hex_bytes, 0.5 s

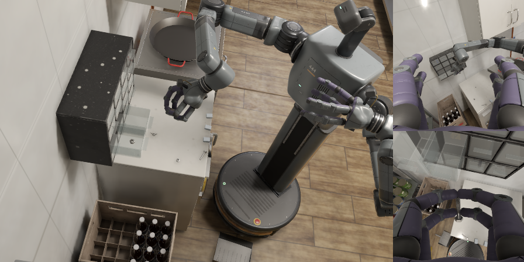R 38 1116 846, -65 76 -8, -15 -2 99, 0, tips 22 -10 155, 22 7 155, -22 12 156, -22 -13 155. L 480 815 715, -87 7 49, 48 34 81, 151, tips 22 88 176, 22 -88 176, -22 -88 176, -22 88 176. Camera 2448, 11 82 56, 99 -13 0

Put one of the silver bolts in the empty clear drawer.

D3663289C6568A5A11FFF800800800800800800800800800800800800800800800800800800000800800800800800800800800800800800800
